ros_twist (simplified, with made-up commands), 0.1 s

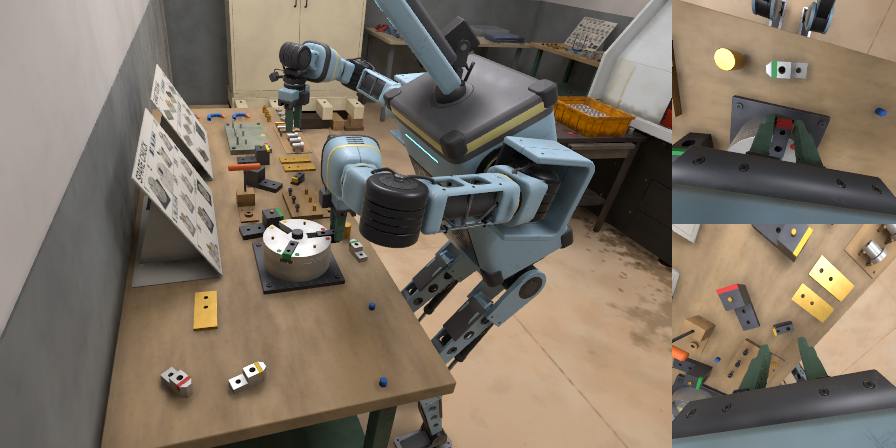R 379 -433 183, 0 -1 -100, -67 -74 0, 39. L 370 26 85, 0 0 -100, 0 100 0, 27. Base. Camera 672 862 661, -29 -80 -53, -95 29 8

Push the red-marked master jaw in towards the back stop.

right_twist: {linear: {x: 0.000, y: 0.000, z: 0.000}, angular: {x: 0.00, y: 0.00, z: 0.00}}
right_gripper: {position: 0.039}
left_twist: {linear: {x: -0.068, y: 0.006, z: 0.015}, angular: {x: 0.00, y: 0.00, z: 0.00}}
left_gripper: {position: 0.027}
cmd_vel: {linear: {x: 0.000, y: 0.000}, angular: {z: 0.00}}
